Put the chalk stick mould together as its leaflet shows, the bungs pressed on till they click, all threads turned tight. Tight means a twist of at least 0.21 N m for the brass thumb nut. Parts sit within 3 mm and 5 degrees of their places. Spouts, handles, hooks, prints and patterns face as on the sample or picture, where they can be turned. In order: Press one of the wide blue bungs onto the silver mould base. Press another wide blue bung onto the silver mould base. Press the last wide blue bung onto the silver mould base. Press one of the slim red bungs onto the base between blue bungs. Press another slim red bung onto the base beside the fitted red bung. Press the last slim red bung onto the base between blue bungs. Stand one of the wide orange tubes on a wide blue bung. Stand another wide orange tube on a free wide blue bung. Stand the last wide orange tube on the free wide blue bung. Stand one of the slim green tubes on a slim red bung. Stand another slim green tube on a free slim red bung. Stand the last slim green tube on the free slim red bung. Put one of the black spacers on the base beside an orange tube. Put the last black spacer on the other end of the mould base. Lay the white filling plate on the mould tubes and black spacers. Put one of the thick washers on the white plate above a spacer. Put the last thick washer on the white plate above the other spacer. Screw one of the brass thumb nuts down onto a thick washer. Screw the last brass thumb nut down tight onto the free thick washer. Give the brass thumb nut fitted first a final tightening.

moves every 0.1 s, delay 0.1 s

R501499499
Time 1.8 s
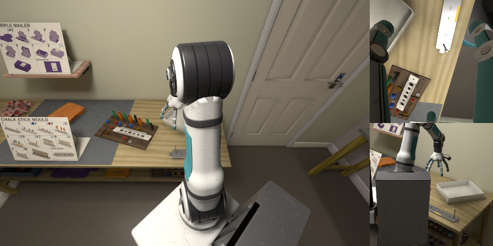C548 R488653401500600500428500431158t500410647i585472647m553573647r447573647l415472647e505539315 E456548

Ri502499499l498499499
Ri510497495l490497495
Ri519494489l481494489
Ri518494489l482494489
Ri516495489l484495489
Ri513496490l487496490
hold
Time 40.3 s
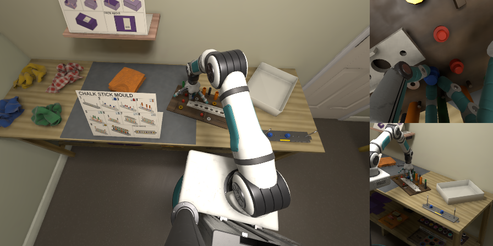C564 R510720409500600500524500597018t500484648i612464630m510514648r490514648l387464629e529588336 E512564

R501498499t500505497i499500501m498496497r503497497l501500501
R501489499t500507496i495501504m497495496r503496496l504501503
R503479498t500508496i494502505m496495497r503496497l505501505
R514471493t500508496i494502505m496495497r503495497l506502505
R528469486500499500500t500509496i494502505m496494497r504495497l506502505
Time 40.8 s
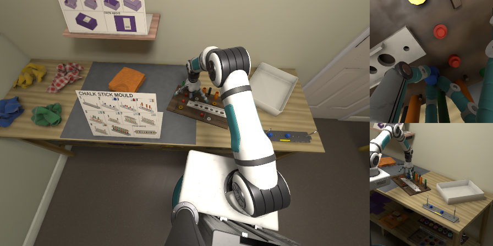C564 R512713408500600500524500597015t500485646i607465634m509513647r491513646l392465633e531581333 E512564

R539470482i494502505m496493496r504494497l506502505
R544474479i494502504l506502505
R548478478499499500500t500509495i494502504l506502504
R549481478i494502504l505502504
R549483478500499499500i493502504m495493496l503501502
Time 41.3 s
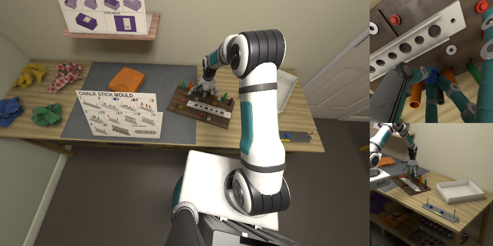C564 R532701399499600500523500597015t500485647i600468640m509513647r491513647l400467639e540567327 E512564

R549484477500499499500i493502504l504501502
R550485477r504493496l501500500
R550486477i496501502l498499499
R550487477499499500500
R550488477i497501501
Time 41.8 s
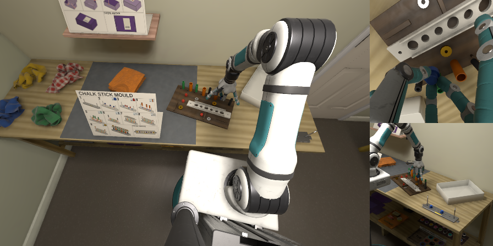C564 R558693387500600500522500598015t500486646i592470644m509513647r491513647l405469643e553556318 E512564

R551489476500499499500
R551490476500499499500
R551491477
R551492477500499500500
R551494476
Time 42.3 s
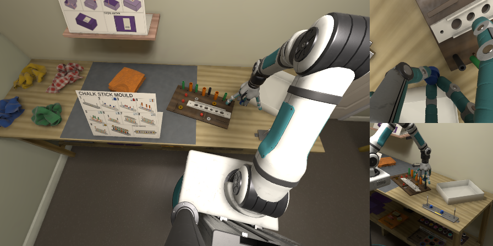C564 R588688374499600500519500598015t500486646i589471645m509513647r491513647l402468641e567550308 E512564

R551494476500499499500
R551495477
R551497477
R551498477499499500500
R551499476m496492495r505494496
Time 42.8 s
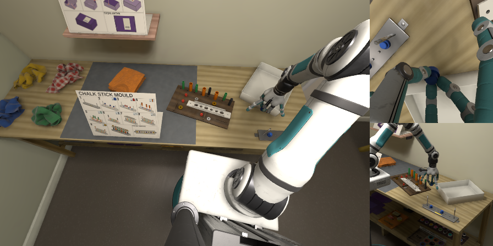C564 R615686362499600500518500598015t500486646i589471645m509513647r491513647l402468641e578549302 E512564

R551501476500499499500
R551502477500499499500
R550504477
R550506477500499499500
R550510477
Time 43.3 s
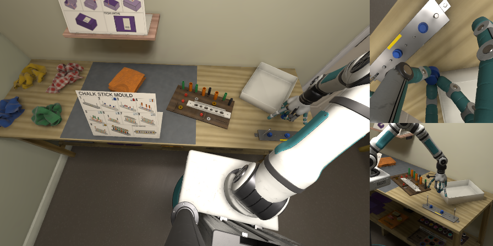C564 R640688351499600500516500599015t500486647i589471645m510513646r491513646l402468641e589552299 E512564

R549513477500499499500
R547517478500499500500
R545522479
R540529481
R534534483500499499500
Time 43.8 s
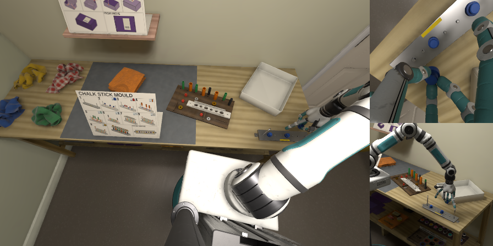C564 R667699339499600500515500599015t500486647i589471645m510513646r491513646l402468641e607566297 E512564

R523536488
R514533493
R506526497
R502518498
R499508499
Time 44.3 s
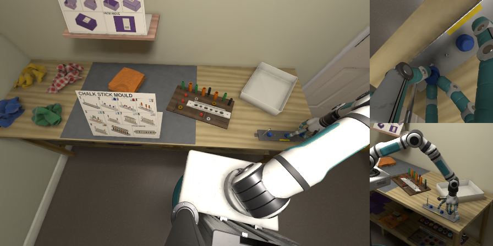C564 R675715335499600500514500599015t500486647i589471645m510513646r491513646l402468641e615578297 E512564

R499501499
hold
R499499499
hold
Rm495493496r503493496
R498499500
R497499500
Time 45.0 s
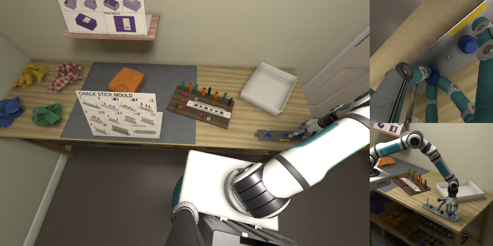C564 R675716335500600500514500599015t500486647i589471645m509513646r491513646l402468641e616579298 E512564

hold
R498499499
hold
hold
R499501500
R499503500
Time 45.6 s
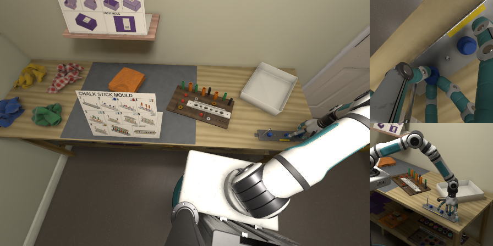C564 R674716335500600500514500599015t500486647i589471645m509513646r491513646l402468641e615579298 E512564

R499504500500497500500
R500504499500494500500
R499504499500491500500
R499505499500490500500
R499508499500491500500
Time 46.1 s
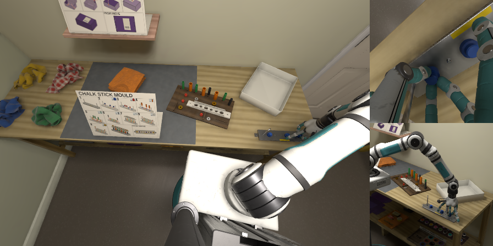C564 R675718335500600500506500600015t500486646i589471645m509513646r491513646l402468641e616581299 E512564

R499510499500494500500
R498512499
R498512499
R499506499500500500500
R499501498
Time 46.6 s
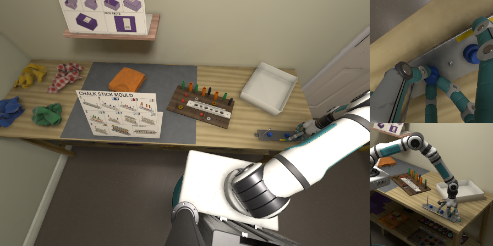C564 R675720336500600500497500600014t500485646i589471645m509512646r491512646l402468641e617582299 E512564

R499499499
R499498499
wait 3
R499498499
hold
hold
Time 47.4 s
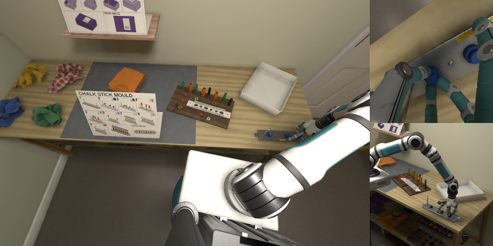C564 R674719335500600500497500600015t500485647i589471645m509513646r490513646l402468642e616581299 E512564

Rt500505498m498496498r503497498l499500499
R499499499t500499500m500499500r500499500l499500500
Rm500501500r500501500
Rm500501500r499501500
Rt500499500m501501500
Rr499501500l501500501
R499499499t500494500i502500499m503504500r497504500l500500501
Ri512496494m504505500l493497495
R499498499i516495491m503503500
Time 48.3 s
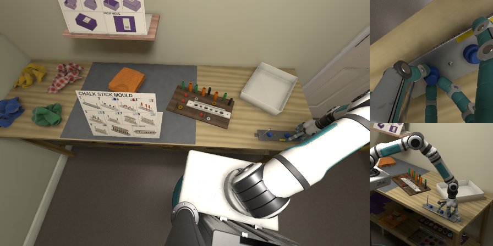C564 R674719335500600500497500600023t500481647i590471644m511516647r488516646l402468641e616581299 E512564

R499488499i515495490l488496491
R498476500t500502500i514495489m499498500r501499500l489497491
R494463501t500502499m499499499
R488456503t500506497i504499497m497496498r503496498l496499497
R479454507t500502500i502500498m499498500r501498500l498499498
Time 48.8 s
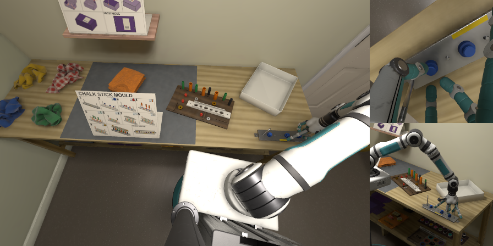C564 R673708336500600500497500600025t500479646i611463631m512517646r487517646l389464631e611571296 E512564

R470457511t500501500i501500499m499499500r501499500
R461464513t500503499i499500500m498498499r502498499l501500501
R456471515t500499500i502499498m500501500r500501500l499500499
R452478516t500502499m499498499r501498499
R450484517t500498501i504499496m501501501r499501501
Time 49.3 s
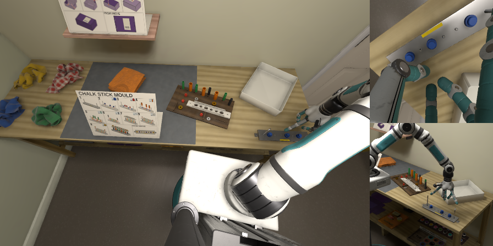C564 R657690342501600500497500600019t500483645i609465633m510515645r489515645l389464631e599557295 E512564

R449489518t500500501i503499497r500500501
R449492518t500503499i501500499m499498499r502498499l501500500
R448495518500501501500t500507497i497501502m496495497r504495497l504501503
R448497518t500498501i504499496m500500501r500501501l497499497
R449499518t500496502i504499496l495498495
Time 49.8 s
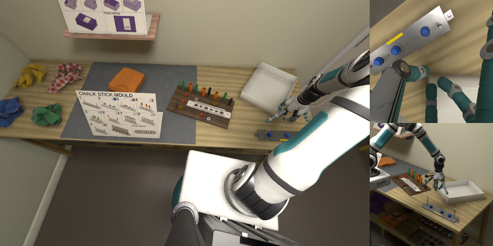C564 R630685351500600500497500600016t500485645i609465633m510514645r490513645l392465634e584549297 E512564

R449501518i504499497r498503502l492497492
R448503517l496499496
R449504517i504499496l496499496
R449505518
R449506518i503499497
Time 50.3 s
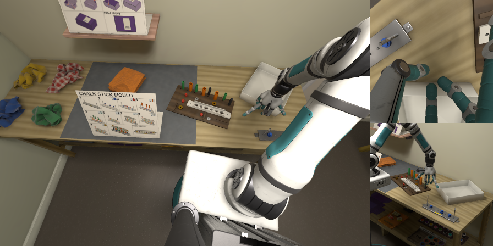C564 R600686362500600500498500600021t500481647i610464631m511515647r489515647l391465633e570547303 E512564

R449507517
R450507517
R450508517500501500500
R450509518
R450510518
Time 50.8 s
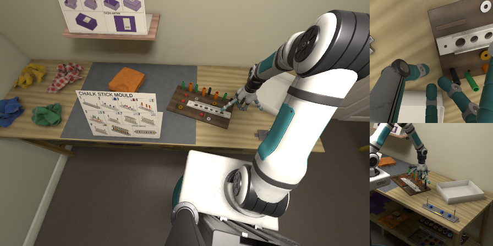C564 R575690371501600499498501600021t500481647i613464629m511515647r489515647l391465633e561548308 E512564

R451511517501500501500
R451511517
R451511517
R451512517
R451513517
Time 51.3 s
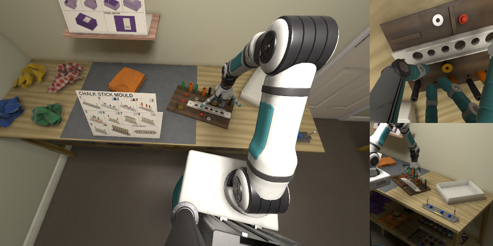C564 R549696381501600500499500600021t500481647i613464629m511515647r489515647l391465633e549554317 E512564

R451513517
R451514517500501501500
R452514517
R452515516
R453515516
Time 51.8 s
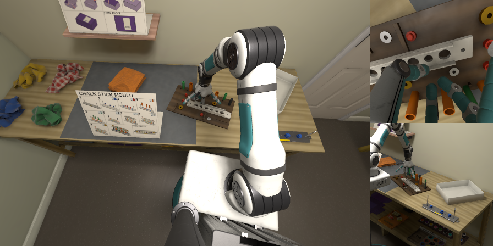C564 R520705392501600499500501600021t500481647i613464629m511515647r489515647l391465633e533568326 E512564

R454515516
R460514514
R467513511
R476510508
R484507505
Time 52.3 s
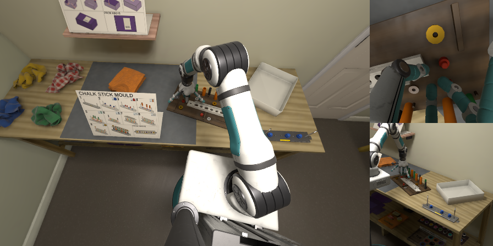C564 R499712399501600499500501600021t500481647i613464629m511515647r489515647l391465633e524579330 E512564

R493504502
R498501500
hold
hold
hold
hold
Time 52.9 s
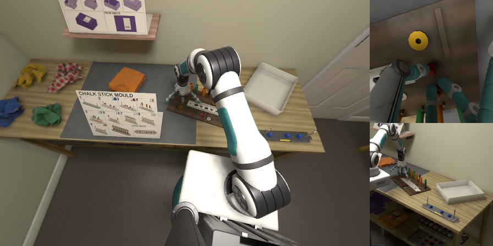C564 R495715401500600500500500600021t500481647i613464629m511515647r489515647l391465633e521582331 E512564

R502499499
R503499499
hold
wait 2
R500504498
R500510498
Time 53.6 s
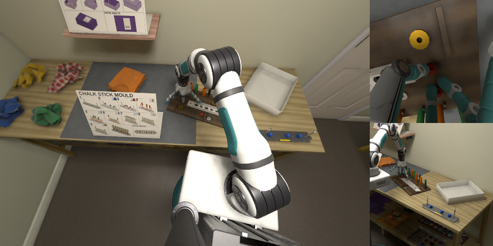C564 R495715401500600500500500600021t500481647i613464629m511515647r489515647l391465633e522582331 E512564

R501511499
R501507499t500502500m499498500r501498500
R501503499t500505500m497496500r503496500
R500501499
Rt500505500m497495500r503495500
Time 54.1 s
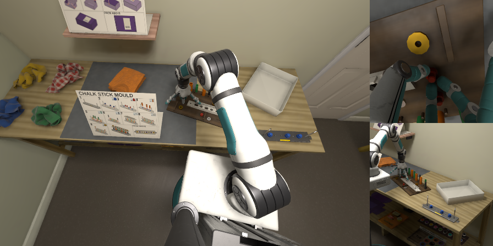C564 R495720401500600500500500600014t500485647i613464629m509512647r491513647l391465633e521585332 E512564

Rt500505500m497495500r503495500
R501499499t500505500m497495500r503495500
Rt500503498i499500501m498498498r502498498l497499497
R501499498t500506496i496501504m496496496r503496496l499500499
R503491497t500507495i494502505m496495495r504495495l502501501
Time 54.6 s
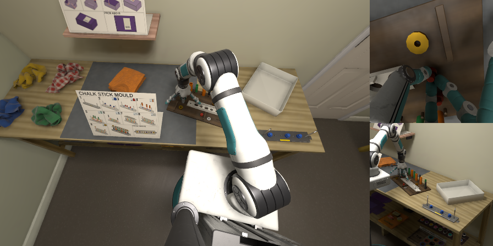C564 R495720401500600500500500600009t500487648i613464629m508510648r493510648l391465633e521585332 E512564

R507481496t500510495i494502505m494493495r505493495l504501503
R520476491501501500500i494502505m494492495r506492495l504501503
R533478485i494502505l503501502
R542479481500501500500t500509495i494502505l501500501
R546480479i494502504
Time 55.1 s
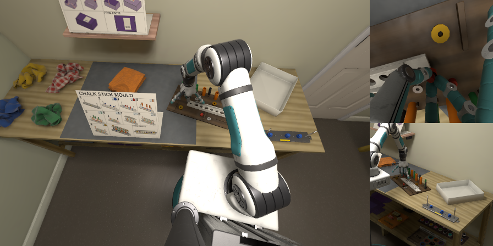C564 R508709395500600501501499600007t500488647i603467637m507509647r493510647l401468641e528572328 E512564

R549482478499501500500i494502504r505493496l499500499
R549483478
R549485478500501500500i495502503
R549486477500502499500
R549486477
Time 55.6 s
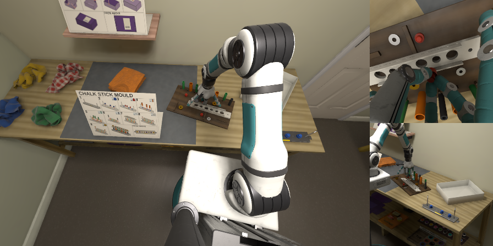C564 R533701384500600500503500600007t500488647i596469642m507509647r493510647l404469643e542559320 E512564

R549487478i497501502
R550488478500501500500
R550489477
R550490477500501500500
R550490477
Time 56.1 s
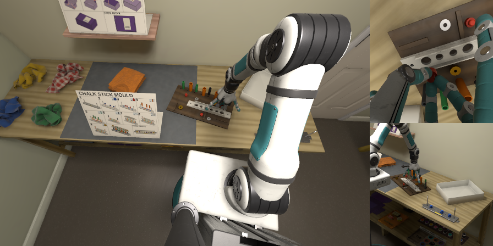C564 R557696373499600501504500600007t500488647i593470644m507509647r493510647l405469643e552552313 E512564

R550491477499501499500i501499499m495493496
R550492477
R550494477500501499500
R550494477500502500500i499500500
R551496477
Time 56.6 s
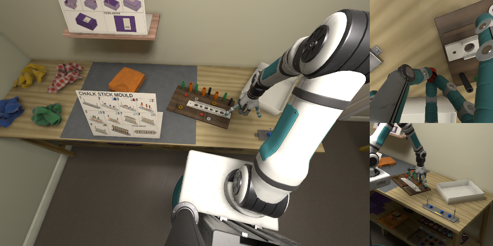C564 R586692361499600500507500600008t500488647i593469643m507509647r493510647l405469643e566546304 E512564

R551497477500501499500i498501501
R550499477500501499500i497501501
R550501477
R550504477499501499500
R550506478
